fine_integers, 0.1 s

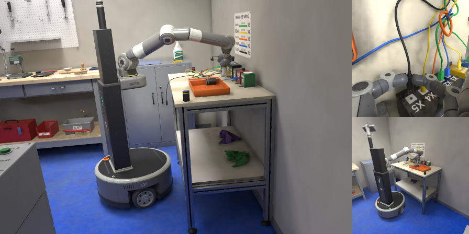R 690 -243 910, 15 56 -82, 35 74 57, 6, tips 0 -17 156, 30 122 159, 0 12 159, -30 122 159. Base. Camera -406 -2128 1274, 33 89 -30, 93 -37 -8
68981,-24291,91040,6091,28948,9386,598,0,-1704,15628,3034,12188,15946,0,1224,15924,-3034,12248,15894,0,0,0

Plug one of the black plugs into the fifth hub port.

70683,-24277,90125,6135,28883,9340,0,0,-92,14674,3034,12702,15423,0,-1409,14107,-3034,12736,15395,-9,-2,-1
